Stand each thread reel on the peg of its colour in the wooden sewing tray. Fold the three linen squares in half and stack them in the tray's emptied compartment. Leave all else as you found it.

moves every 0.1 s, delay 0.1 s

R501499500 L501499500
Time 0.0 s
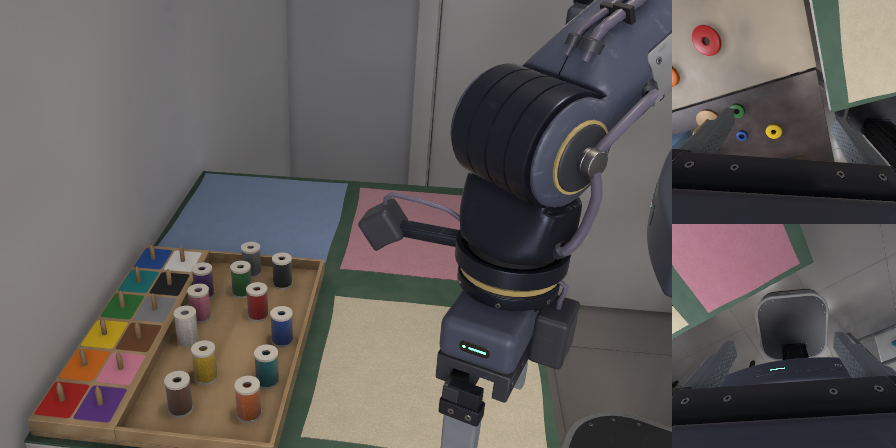C530 R587591496500600500549500587110e644491531 L529601346500600500549500587110e587507385

L501499501
L501499503 B501501501
R502500501 L502498505 B502502503
L501499506500501500500 B502503505
L501499507500502500500 B503504506
L502499509 B504505507
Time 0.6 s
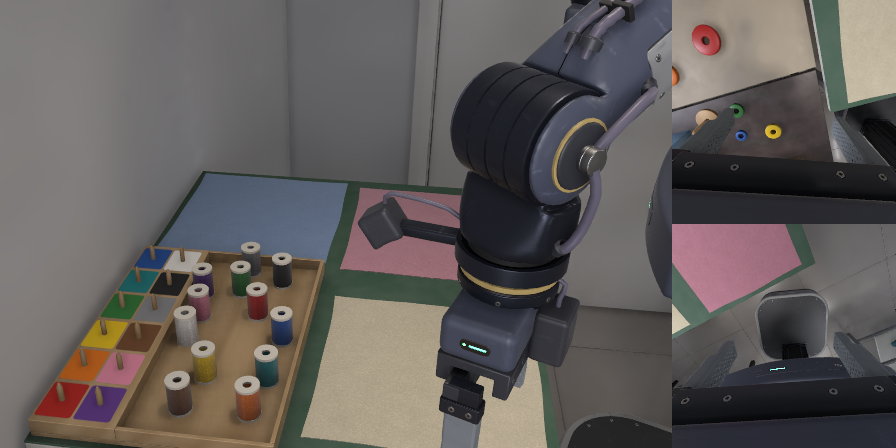C530 R586591495500600500548500588110e641491530 L529601346500600500549500587110e587506384

L502499511500502500500 B504506508
L501499513500502500500 B505507509
L501499514500502501500 B506508510
L501499515500502500500 B507509512
L502499517500503500500 B507510513
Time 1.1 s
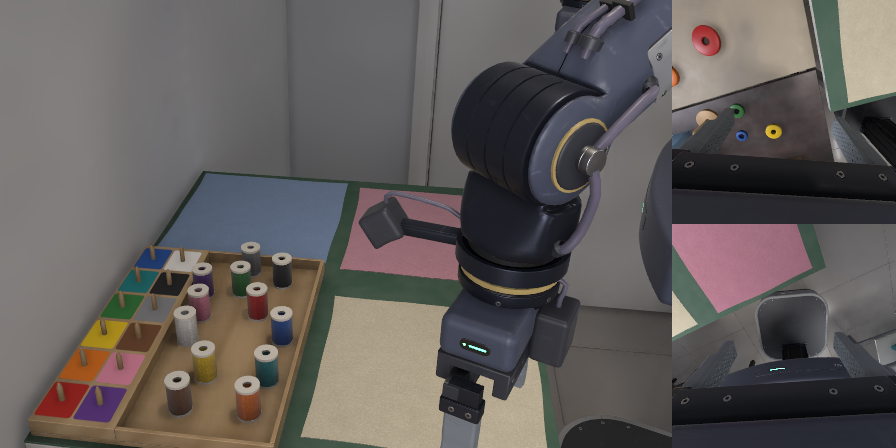C530 R581591491500600500546500589110e636491528 L529601346500600500549500587110e587504383

L502499518500503500500 B507510514
L502499519500503500500 B508511515
L502499520500503500500 B508512516
L502499522500503500500 B509513517
L501499522500503500500 B509512517
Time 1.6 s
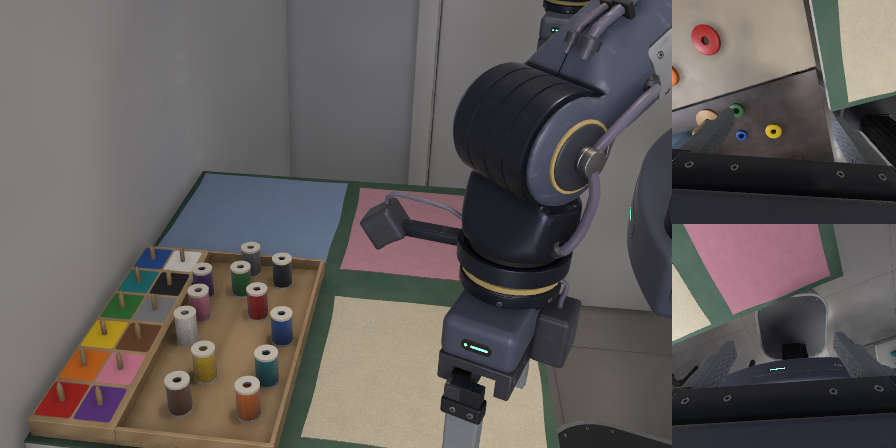C530 R574591484500600500541500591110e627491524 L529601346500600500549500587110e587501379

L502498523500504500500 B510513518
L502498524500504500500 B510514518
L502499524501504500500 B510514518
L502500524501503500500 B510514519
L502499525500503500500 B510514519
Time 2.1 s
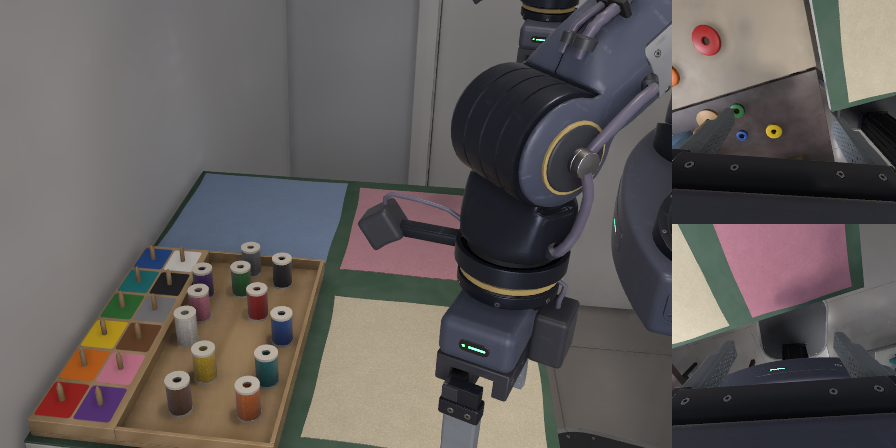C530 R564591473500600500534500594110e613491517 L529601346500600500549500587110e587498374

L502499524500504500500 B510514519
L502498525500504501500 B510514519
L502499524500504501500 B510514519
L501499523500504500500 B509513518
L502498524500504500500 B510513519
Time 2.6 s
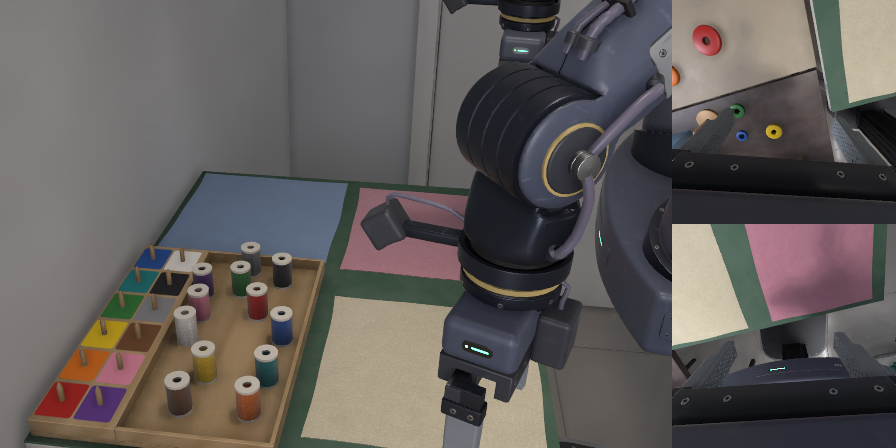C530 R556591464500600500528500596110e603491511 L529601345500600500549500587110e587496370

L502499523500503500500 B509513517
L502499523500503500500 B509513517
L501500520500503500500 B509512516
L502499521500503500500 B509512516
L501499520501503500500 B508511515
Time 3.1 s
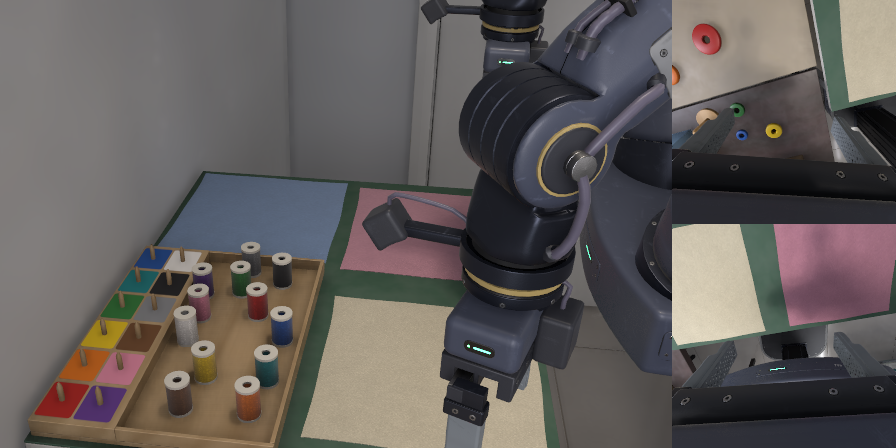C530 R549591453500600500522500598110e593491503 L529601345500600500549500587110e588494365

L502499518501503500500 B507510514
L502499516500503500500 B507509513
L502498516 B506509512
L501499514500502500500 B506508511
L501500512500502500500 B505507509
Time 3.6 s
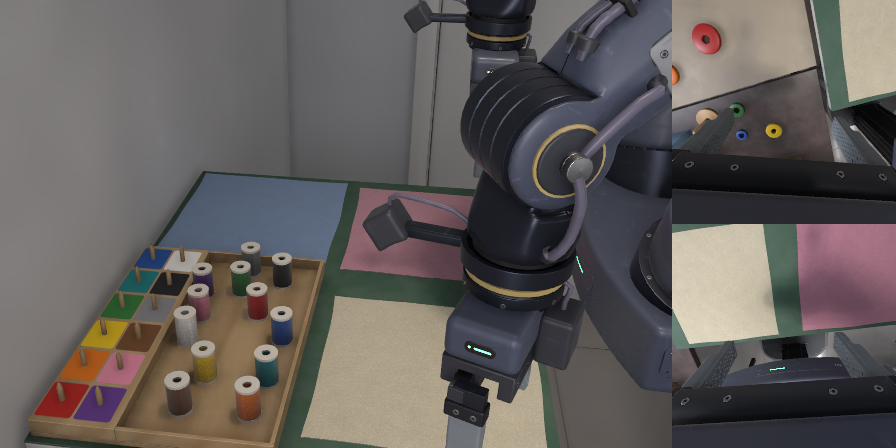C530 R543591444500600500516500599110e584491496 L529601345500600500548500588110e589493360

L501499511500502500500 B505506508
L502498510 B504505507
L502499508500501500500 B503504506
L501499506 B502503504
L501499504 B501502502
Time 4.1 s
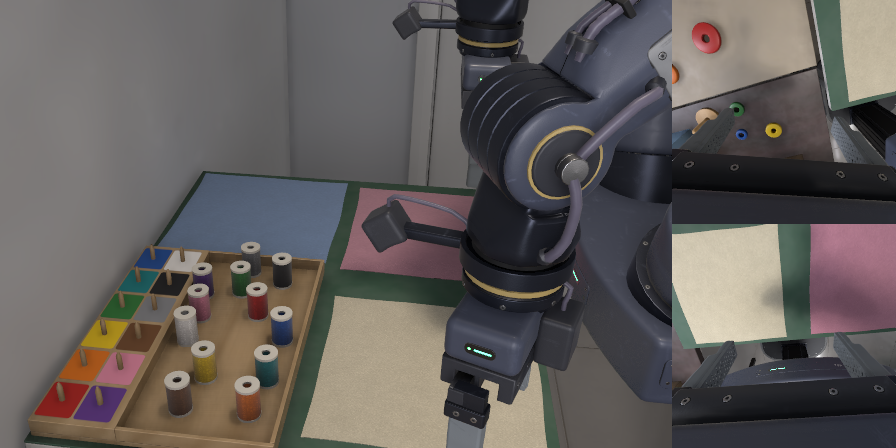C530 R541591440500600500514500599110e581491493 L529601345500600500548500587110e589493358

hold
hold
R503499517 L492499518501497504489
R504500534 L482499536503494508479
R505500542 L478498545503493510500
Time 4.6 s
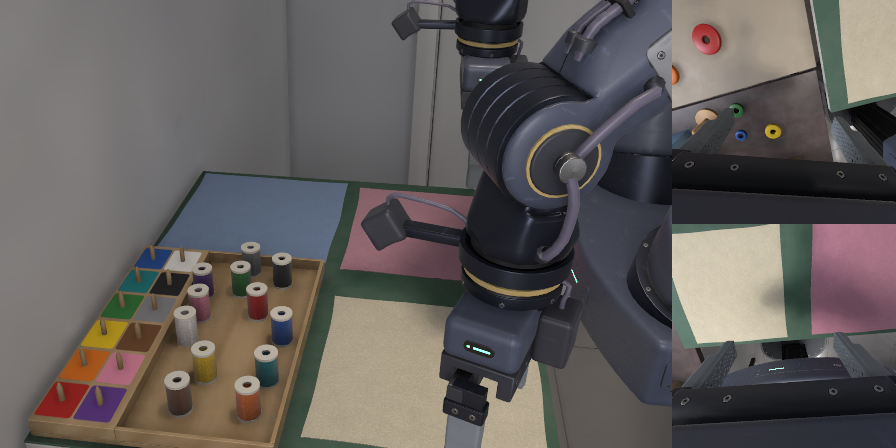C530 R541591443500600500513500599110e583490497 L527601350497600501546501589110e589492358

R506499541 L478499543503493510474
R505499539 L478499541504493510500
R505500540 L478499542504493510489
R505500540 L478498543503493510500
R505499540 L478499543503493510490
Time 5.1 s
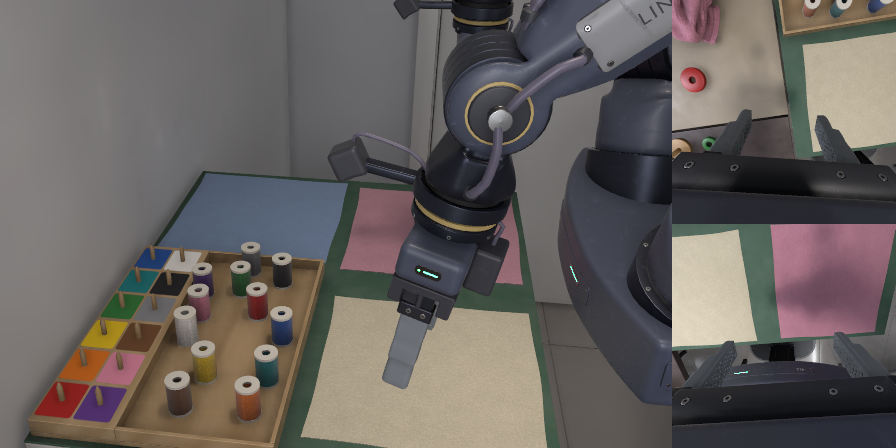C530 R543591465500600500513500599110e594490509 L514601372479598505534503594067e585493357

R505499540 L478498542504493510500
R506500539 L479498540504493510489
R505500539 L479498541504493510500
R505499540 L478499542504493510490
R505499539 L478498541504493510500
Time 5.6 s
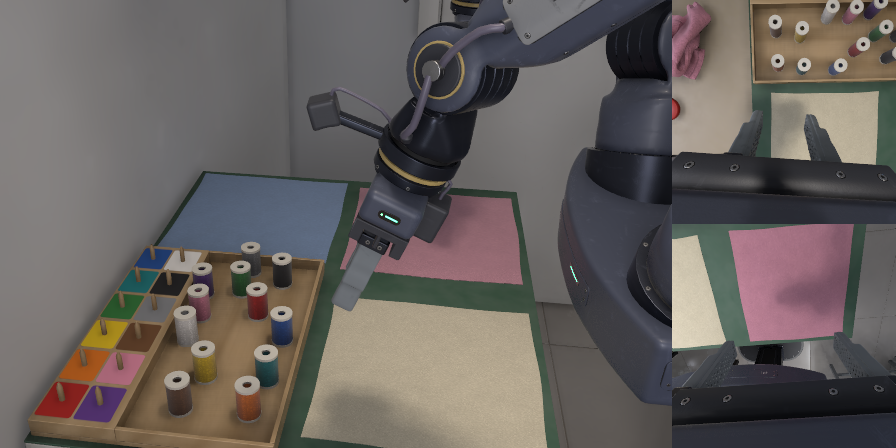C530 R545591484500600500513500599110e603490515 L503600392462592507522502597046e576495357

R505500535 L481498537503493510500
R504500522 L488498523
R502499508 L496498508
L500499499501499501500
R501499499
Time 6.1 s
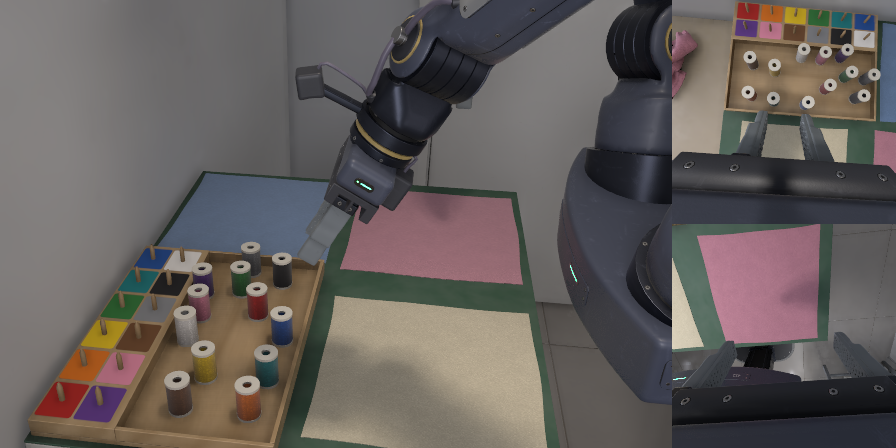C530 R546591498500600500513500599110e610491518 L495600407451587506514501599036e566496363

hold
L501499500
hold
L502499499
hold
hold
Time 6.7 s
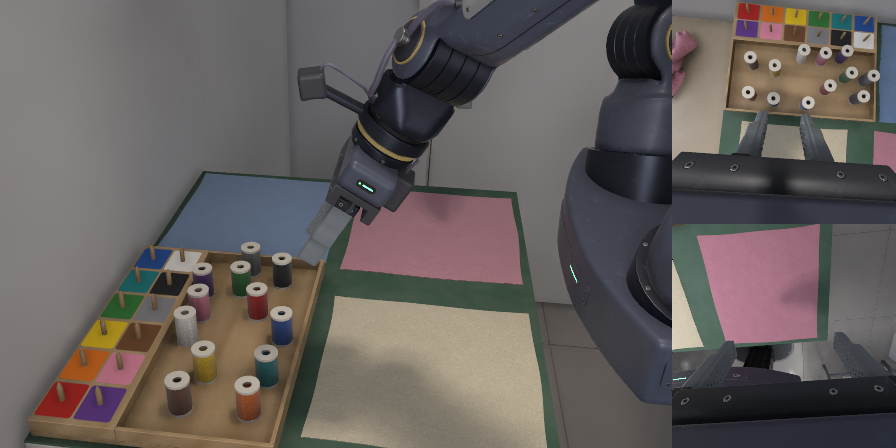C530 R546591498500600500513500599110e610491518 L495600407450587507513500599036e566496363

L501499500
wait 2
L496511507e482507501
L491524514
L488531517
L489530518
R502499500 L490529518
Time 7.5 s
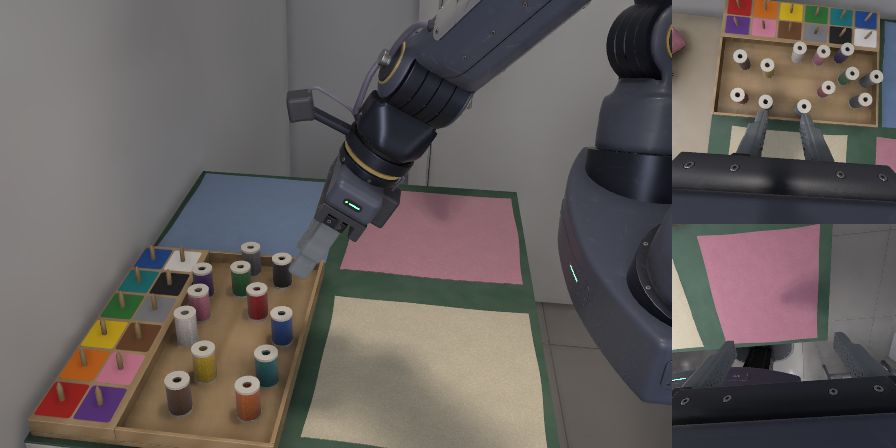C530 R546591498500600500513500599110e609490518 L491608411451587506513500599036e555501365

L490529518500500500497
L489529517
L490527516
L494516510
hold
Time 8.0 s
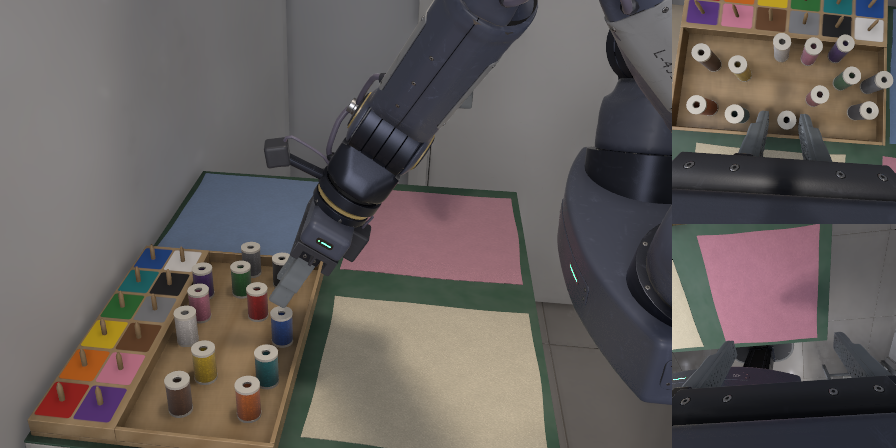C530 R546591498500600500513500599110e610490518 L485624421451587506513500599033e537512373

hold
hold
hold
hold
L501506499
L501513499
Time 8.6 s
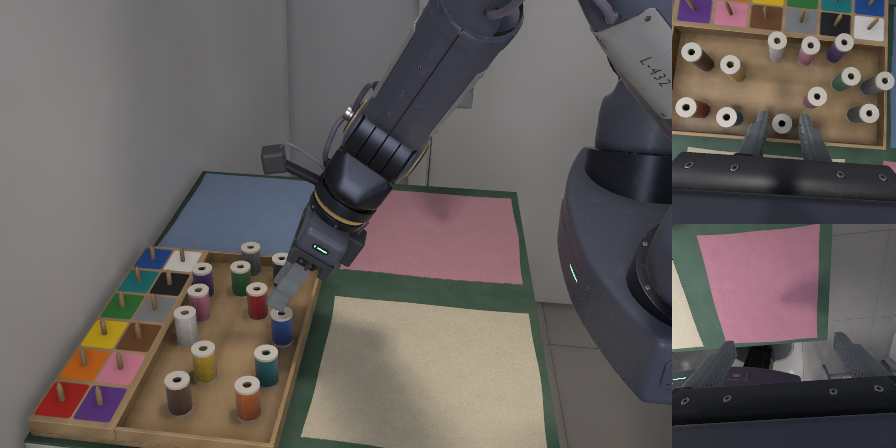C530 R546591498500600500513500599110e610490518 L485625422451587506513500599033e536514374

L500516499
L500515500
L501515500
L501514500
L501509499
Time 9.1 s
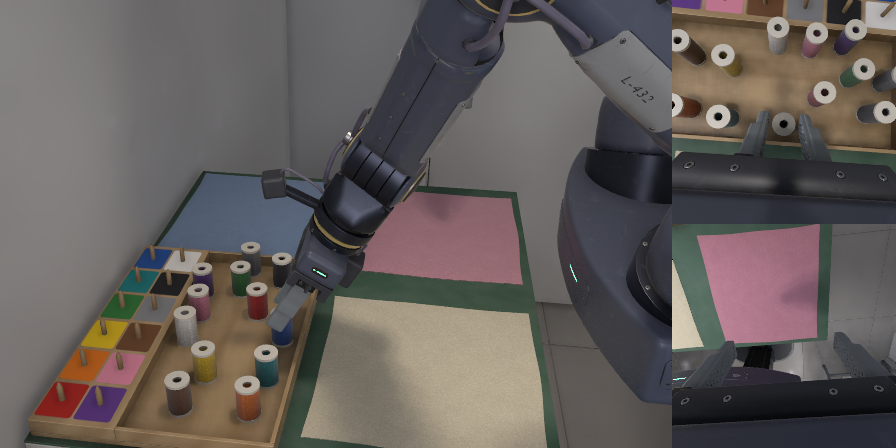C530 R546591498500600500513500599110e610490518 L484633421451587506513500599033e531519374

hold
L501499500
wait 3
L501499500500500500497
hold
hold
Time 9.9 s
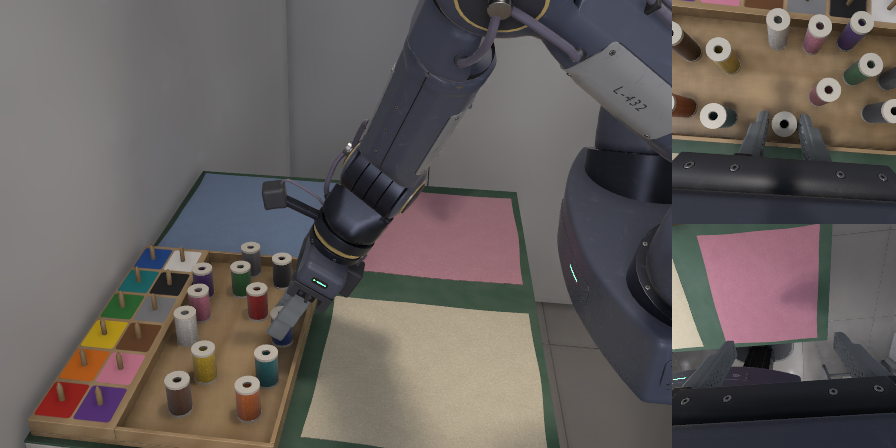C530 R546591498500600500513500599110e610490518 L484635421451587506513500599033e529521374

hold
L500500499500500500497
hold
L501499500500500500497
hold
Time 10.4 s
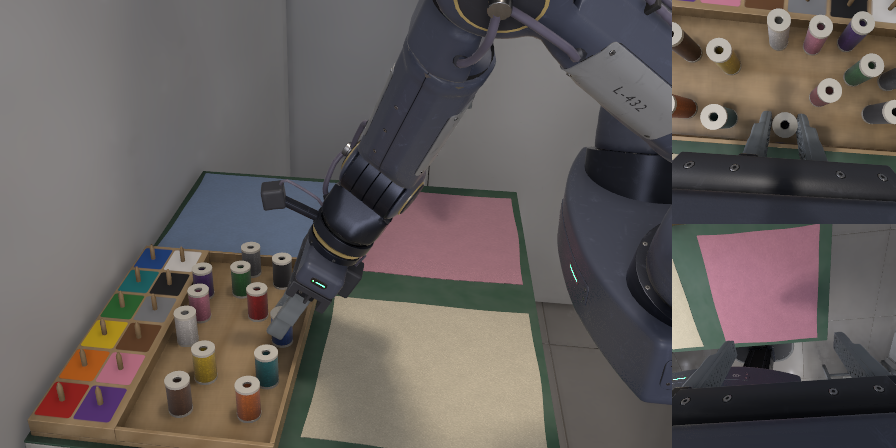C530 R546591498500600500513500599110e610490518 L484636421451587506513500599025e529521374

L501499500500500501497
hold
hold
hold
L501483500
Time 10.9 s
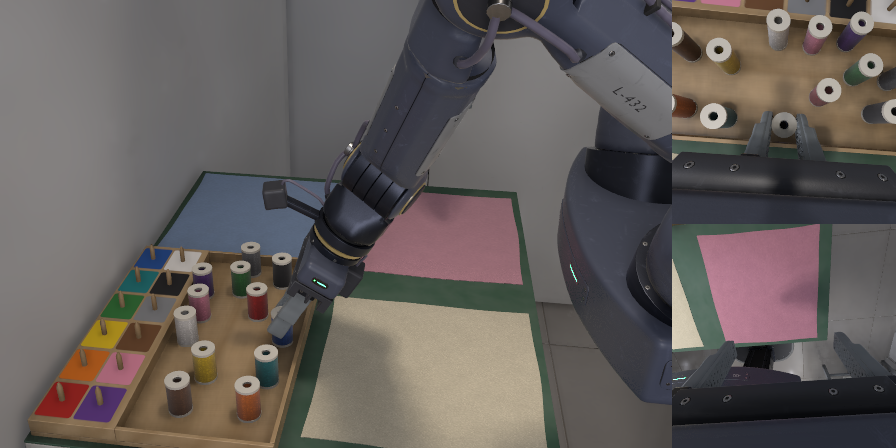C530 R546591498500600500513500599110e610490518 L484636421450586506513500599025e529521374

L500467500
L496462504
L490467510
L477479519
L467493528
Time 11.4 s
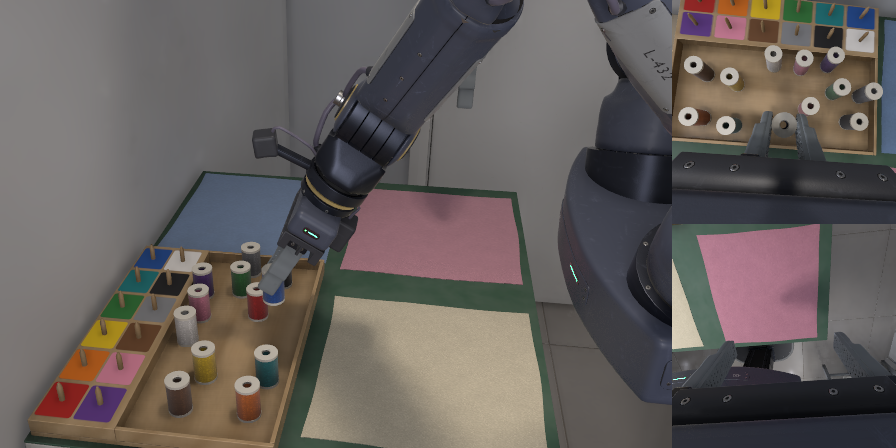C530 R547591498500600500513500599110e610490518 L481620424450586506513500599025e537512375

L463500532
L462500533
L463499532
L462499533
L461499533e480532521
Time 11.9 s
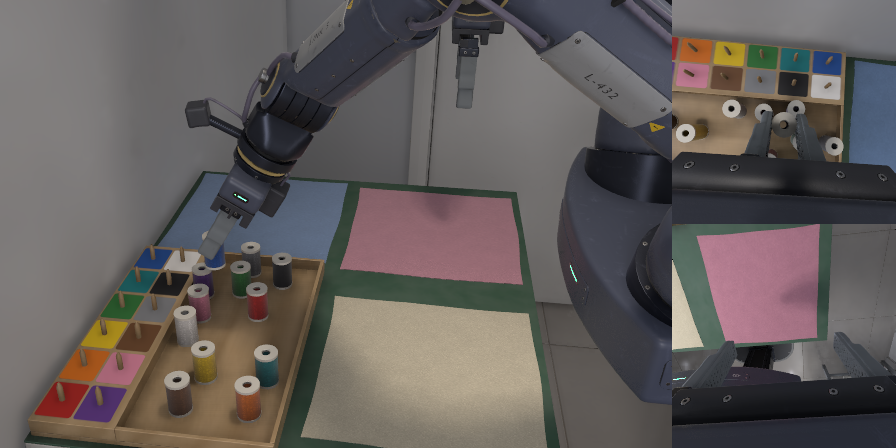C530 R546591498500600500513500599110e610490518 L461620441451587506513500599025e528521385

L461499533
L461499532
L464500531
L475507521
L486513511
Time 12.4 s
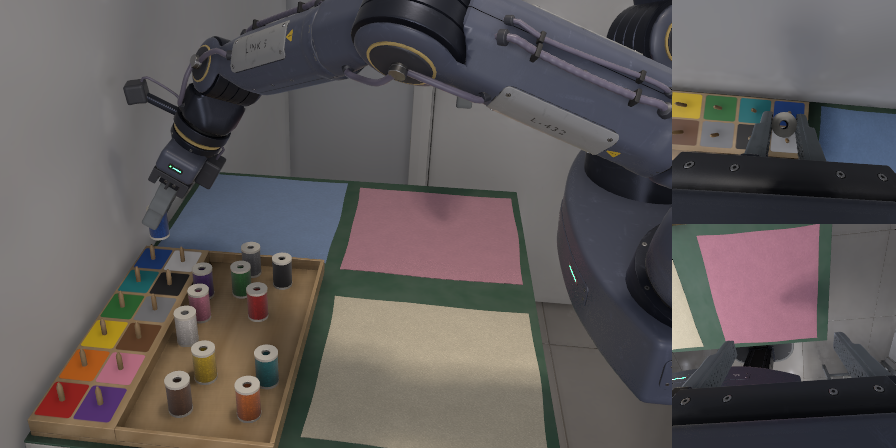C530 R546591498500600500513500599110e610491518 L440621458451587506513500599025e518539399

L495510503
L499503500
hold
hold
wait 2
L501504499
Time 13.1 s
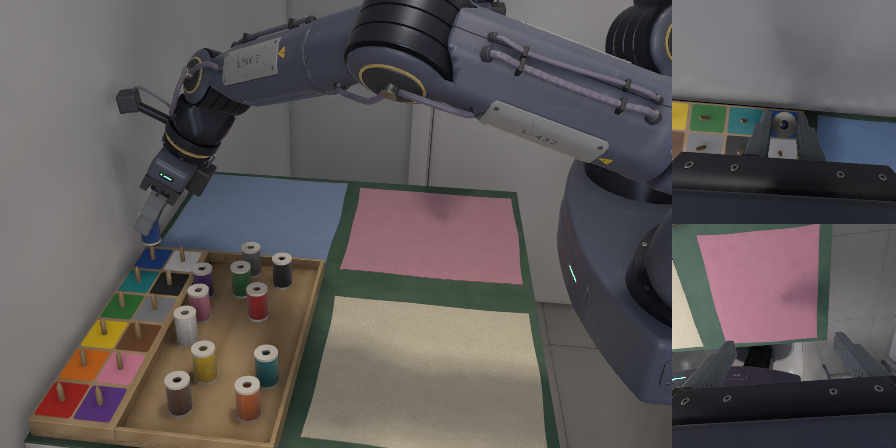C530 R547591498500600500513500599110e610491518 L438624460450586506513500599025e517544403

L501508499
L501511499
L501510499
L501510500
L501509500
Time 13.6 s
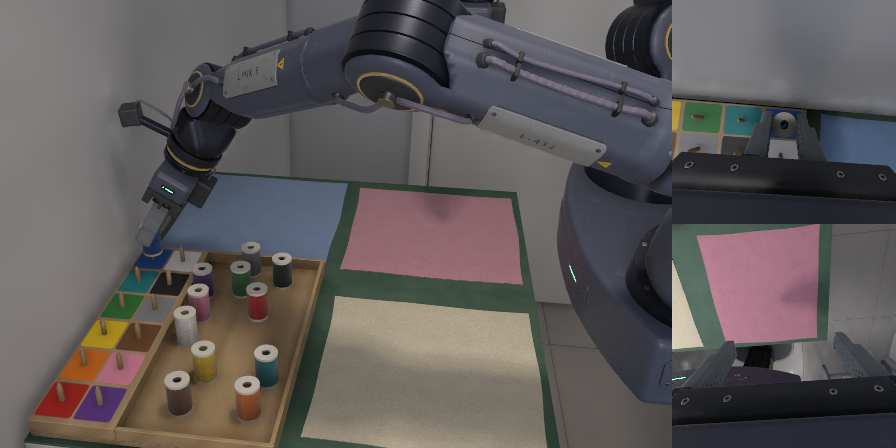C530 R546591498500600500513500599110e610491518 L438630460450587506513500599025e516547404

L501505500
hold
L501499499
hold
L501499499500500500511
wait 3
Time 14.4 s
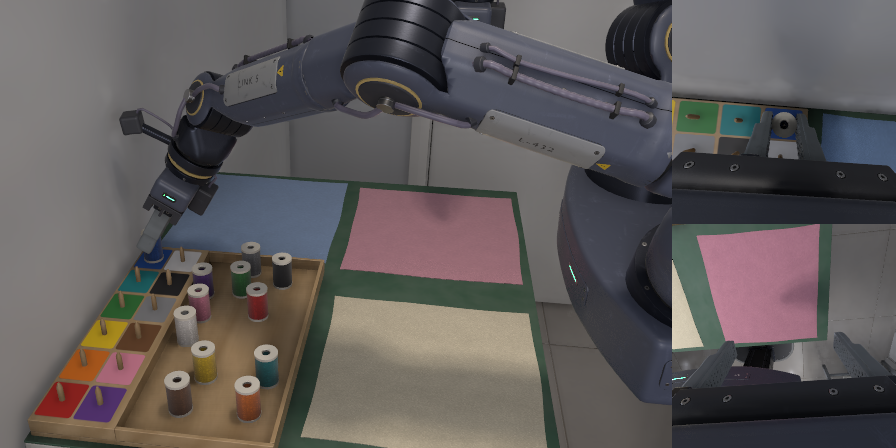C530 R546591498500600500513500599110e610491518 L438631460450586506513500599025e516548404

hold
hold
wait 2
L501489499
L502479499
L510477495
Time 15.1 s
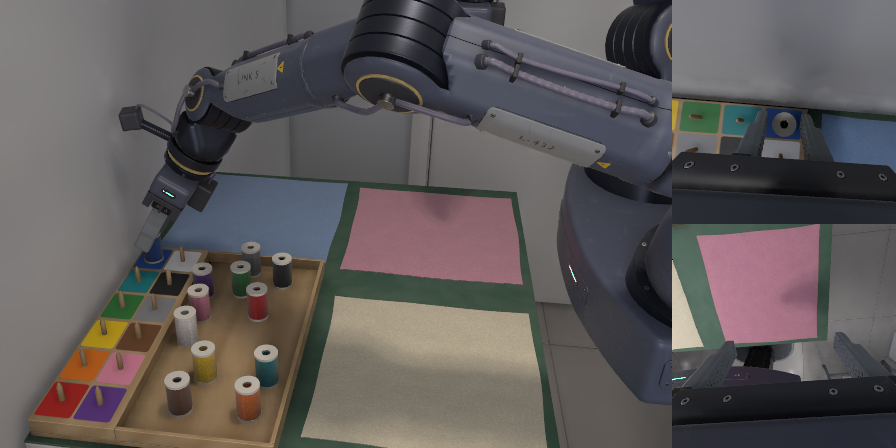C530 R546591498500600500513500599110e610491518 L438629460450586506513500599036e516547404

L521482491e505478483
L532490485e508473479
L539497482
L543501480
L544502480
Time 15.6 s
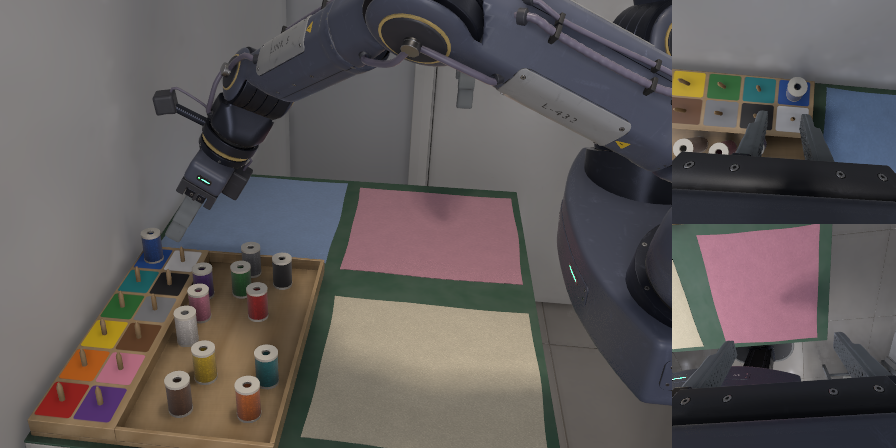C530 R547591498500600500513500599110e610491518 L455623452450586506513500599036e522530394

L541503482
L537506484
L523512489
L510518495500500499500
L503519499e492512502
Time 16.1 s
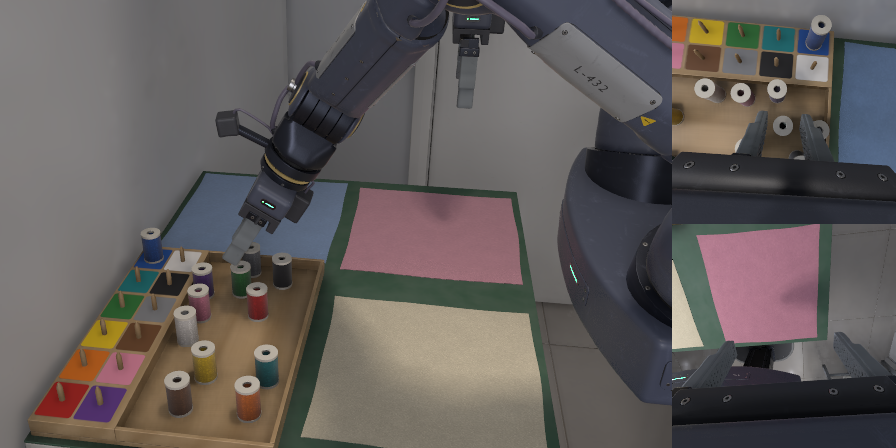C530 R547591498500600500513500599110e610491518 L469627446450586506513500599036e527522392

L501517499
L501514499
L501512500
L501508500
hold
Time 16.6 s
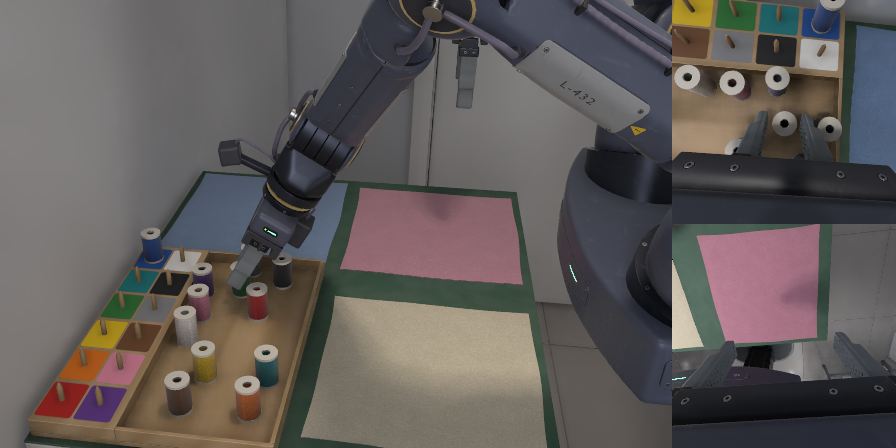C530 R546591498500600500513500599110e610491518 L470636446451587506513500599036e524528394

hold
hold
L500499500500500500497
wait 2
L501499499500500500497
hold
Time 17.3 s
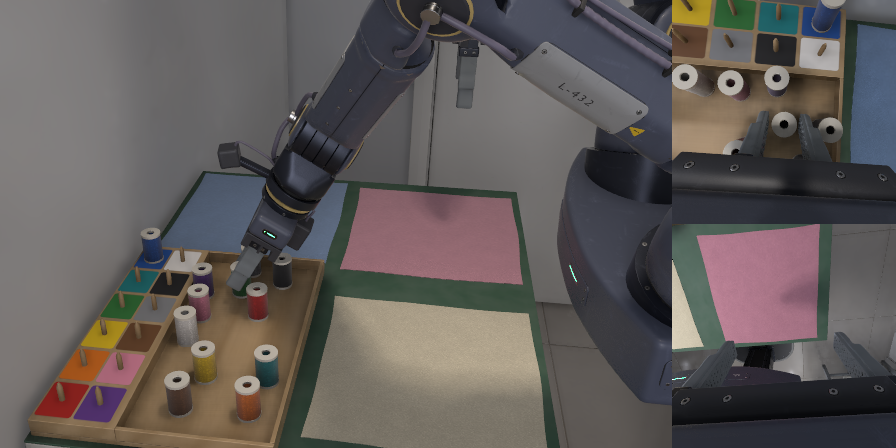C530 R546591498500600500513500599110e610491518 L469636446451587506513500599030e523528394

L501499499500500500497
hold
L501499500500500501497
hold
L501499500500500500497
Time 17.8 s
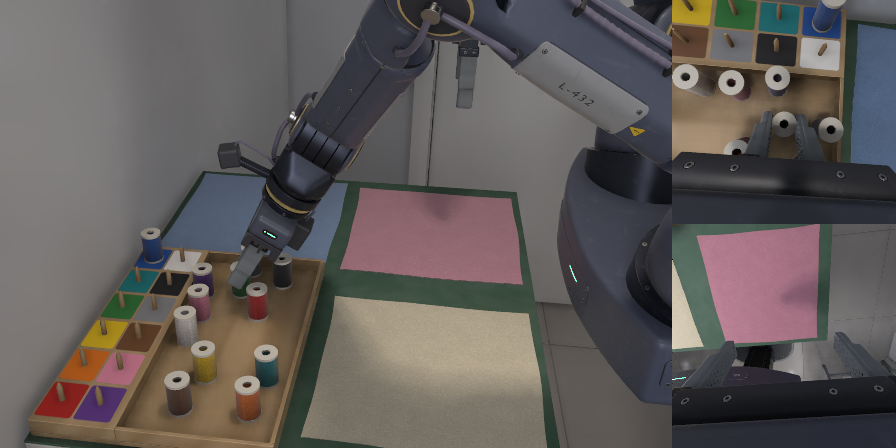C530 R546591498500600500513500599110e610491518 L470635446450587506513500599025e524528394

hold
hold
hold
hold
L501485499
L501470499
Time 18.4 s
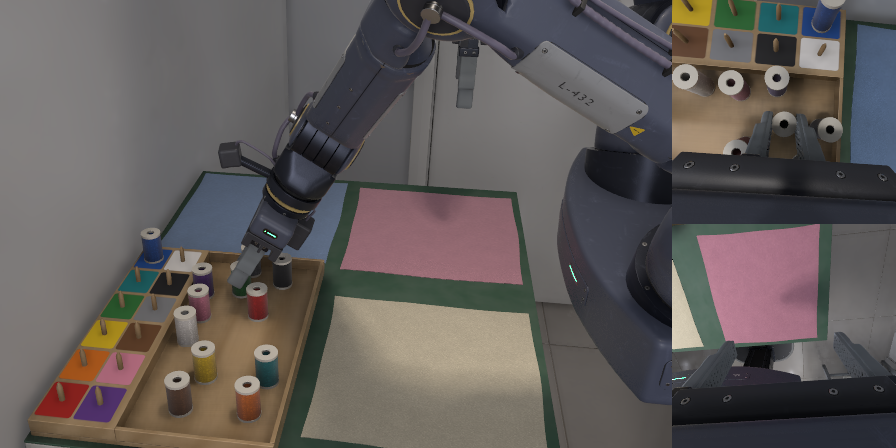C530 R546591498500600500513500599110e610491518 L470635446451587506513500599024e524528394

L499463499
L495468497
L478477492
L461490485
L451498481e485523485
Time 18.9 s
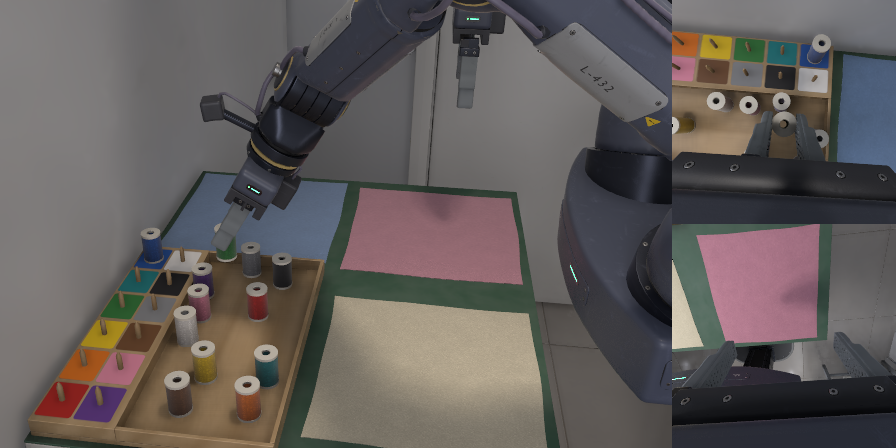C530 R547591498500600500513500599110e610491518 L461620443451587506513500599024e527523388

L450499481
L451499481
L455500483
L466507486
L480512492
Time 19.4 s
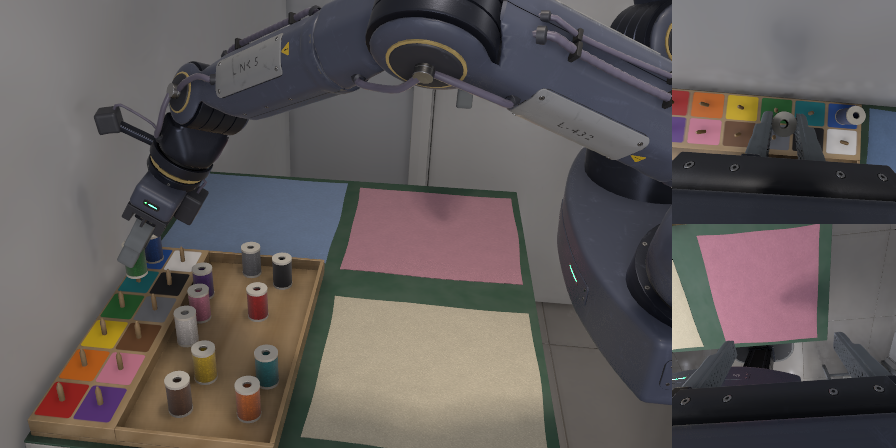C530 R546591498500600500513500599110e610490518 L438621434451587506513500599024e520534384

L492509497
hold
hold
hold
L501504500
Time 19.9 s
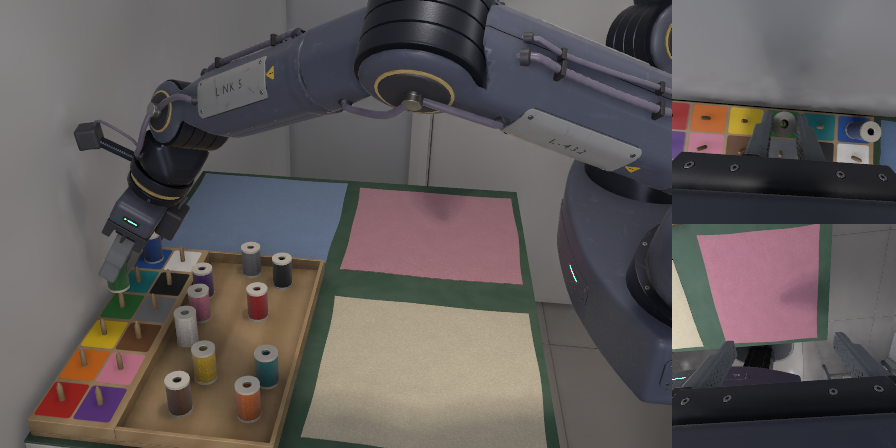C530 R547591498500600500513500599110e610490518 L434624433451587506513500599024e518539384

L501509500
L501511500
L501510500
L501510500
L501510500
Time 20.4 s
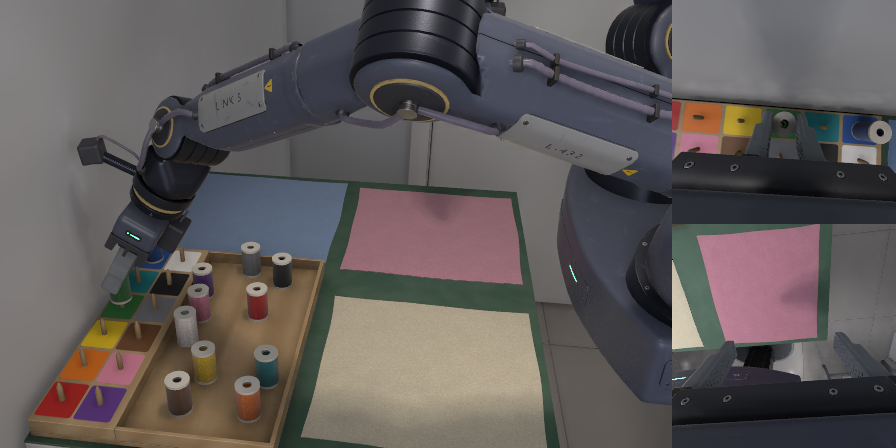C530 R546591498500600500513500599110e610490518 L434630433451587506513500599024e517542385

L501506499
hold
hold
L501499500
L501499500500500500512
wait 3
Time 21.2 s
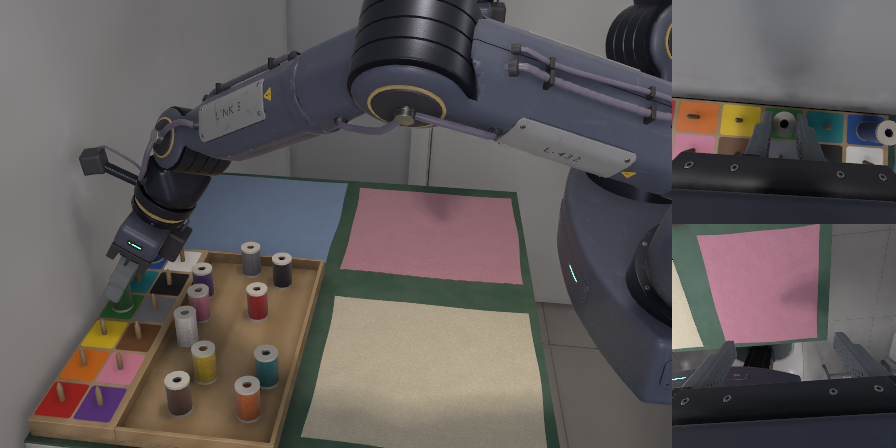C530 R546591498500600500513500599110e610490518 L434631433451587506513500599024e517543385

hold
hold
hold
hold
L501487500
L503477500e504491493
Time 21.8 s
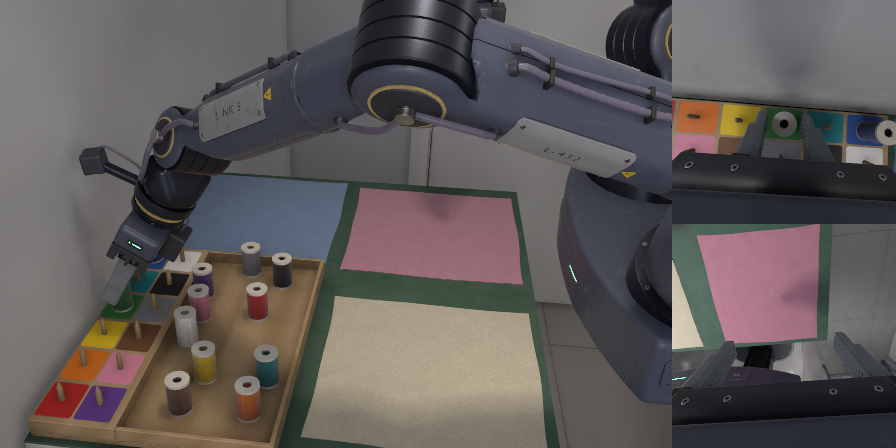C530 R546591498500600500513500599110e610490518 L434631433451587506513500599036e517543385

L515477500
L529485499
L541491501
L548497501
L550501501
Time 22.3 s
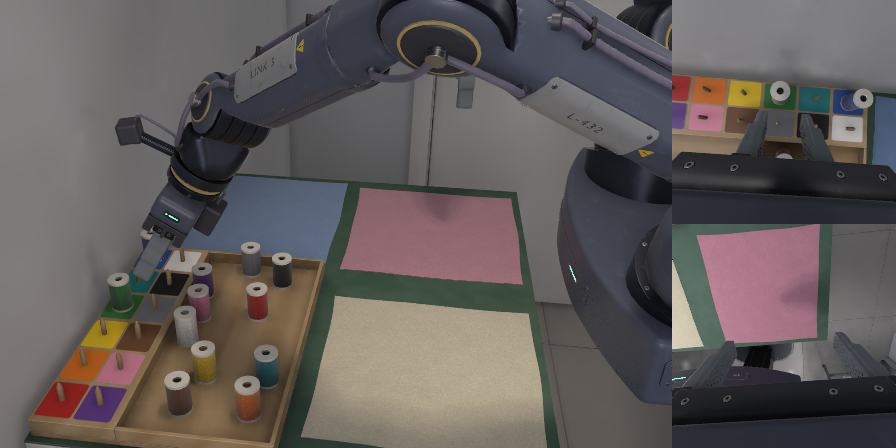C530 R547591498500600500513500599110e610491518 L448622433450587506513500599036e522531382

L551502500e516475500
L552501500e516478500
L550503500e514481502
L536510501
L518517500
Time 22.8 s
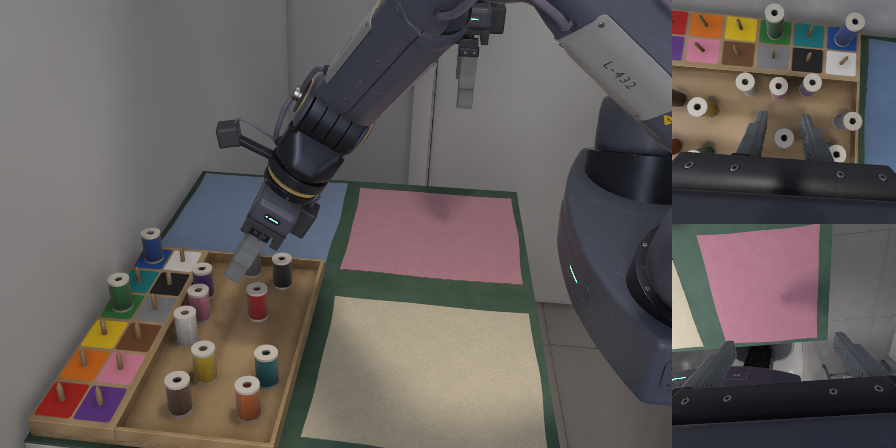C530 R547591498500600500513500599110e610491518 L475625434450586506513500599036e531517383

L506520500
L502519500
L501517499
L501514499
L501509500
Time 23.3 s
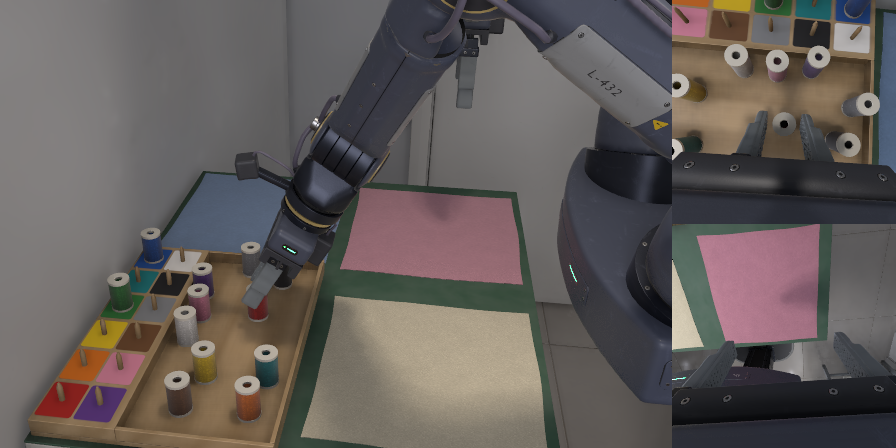C530 R546591498500600500513500599110e610491518 L476634434451587506513500599036e528521386

hold
hold
hold
L501499500500500500497
hold
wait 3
